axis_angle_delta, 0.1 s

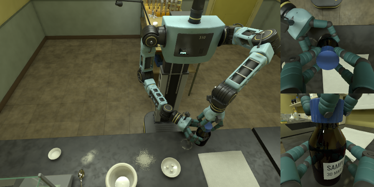R 512 5 58, 67 74 -8, 74 -67 1, 60, tips 19 -37 130, 19 39 131, -19 39 131, -19 -38 131. L 512 5 143, 0 0 -100, 3 100 0, 23, tips 20 20 129, 19 -19 130, -19 -19 130, -19 21 130. Camera 943 -362 826, -70 6 -72, 7 100 2

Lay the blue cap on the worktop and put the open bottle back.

right position: 0.0 -0.1 -0.3; rotation: 0.69 0.68 -0.23 0.3; gripper: 4.6; thumb: 0.0 3.3 -0.9; index: 0.0 -5.1 -2.0; middle: 0.0 -5.1 -2.0; ring: 0.0 4.9 -2.0
left position: 0.0 0.1 0.5; rotation: 0.00 0.00 1.00 14.4; gripper: 0.8; thumb: -0.1 -2.9 -1.5; index: 0.0 4.1 -2.7; middle: 0.0 4.1 -2.7; ring: 0.0 -4.2 -2.7
